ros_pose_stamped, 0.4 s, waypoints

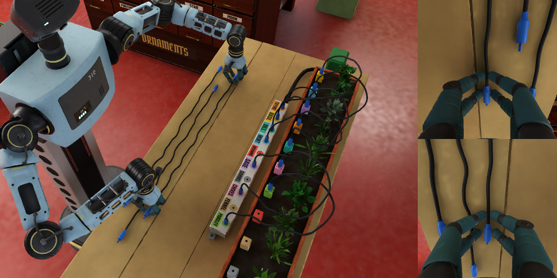R 360 -113 15, 0 2 -100, 100 1 0, 4, tips 18 -8 131, 19 12 131, -19 15 131, -19 -19 131. L 372 562 16, 1 -1 -100, -100 2 -1, 3, tips 18 8 132, 19 -11 132, -19 -15 132, -19 13 131. Base. Camera 796 -556 1202, -26 53 -81, 90 44 0
right_pose: {position: {x: 0.3604, y: -0.1133, z: 0.0147}, orientation: {x: -0.705, y: -0.709, z: -0.005, w: 0.006}}
right_gripper: {position: 0.0040}
right_thumb: {thumb_x: 0.0182, thumb_y: -0.0083, thumb_z: 0.1311}
right_index: {index_x: 0.0186, index_y: 0.0119, index_z: 0.1308}
right_middle: {middle_x: -0.0186, middle_y: 0.0154, middle_z: 0.1306}
right_ring: {ring_x: -0.0186, ring_y: -0.0186, ring_z: 0.1307}
left_pose: {position: {x: 0.3716, y: 0.5624, z: 0.0156}, orientation: {x: 0.698, y: -0.716, z: 0.008, w: 0.001}}
left_gripper: {position: 0.0028}
left_thumb: {thumb_x: 0.0182, thumb_y: 0.0084, thumb_z: 0.1319}
left_index: {index_x: 0.0186, index_y: -0.0106, index_z: 0.1316}
left_middle: {middle_x: -0.0186, middle_y: -0.0148, middle_z: 0.1317}
left_ring: {ring_x: -0.0186, ring_y: 0.0127, ring_z: 0.1311}
base: {forward: 0.0000, left: 0.0000, turn_left: 0.000}

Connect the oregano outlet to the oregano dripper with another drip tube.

right_pose: {position: {x: 0.3596, y: -0.1130, z: 0.0117}, orientation: {x: -0.705, y: -0.709, z: -0.006, w: 0.008}}
right_gripper: {position: 0.0000}
right_thumb: {thumb_x: 0.0182, thumb_y: -0.0022, thumb_z: 0.1313}
right_index: {index_x: 0.0186, index_y: 0.0075, index_z: 0.1308}
right_middle: {middle_x: -0.0186, middle_y: 0.0136, middle_z: 0.1302}
right_ring: {ring_x: -0.0186, ring_y: -0.0172, ring_z: 0.1303}
left_pose: {position: {x: 0.3702, y: 0.5621, z: 0.0124}, orientation: {x: 0.699, y: -0.715, z: 0.007, w: 0.005}}
left_gripper: {position: 0.0000}
left_thumb: {thumb_x: 0.0181, thumb_y: -0.0007, thumb_z: 0.1284}
left_index: {index_x: 0.0186, index_y: 0.0010, index_z: 0.1274}
left_middle: {middle_x: -0.0186, middle_y: -0.0029, middle_z: 0.1276}
left_ring: {ring_x: -0.0186, ring_y: 0.0037, ring_z: 0.1278}
